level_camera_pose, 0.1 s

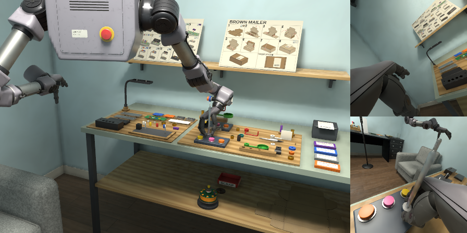R 185 545 1447, 6 94 -32, -98 0 -18, 20, tips 15 31 124, 22 66 125, 5 65 125, -11 40 65, -27 37 59. L -552 347 1436, 3 86 50, -5 50 -86, 96, tips 15 12 123, 26 -105 124, 5 -106 125, -16 -106 122, -40 -102 103. Base. Camera 1377, 1 30 95, 100 -2 0
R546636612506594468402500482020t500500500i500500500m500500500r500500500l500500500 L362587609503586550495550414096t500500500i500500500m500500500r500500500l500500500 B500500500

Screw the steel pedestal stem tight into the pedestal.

R546636612501594467400500497004t501508498i500496499m500494498r500500498l500500498
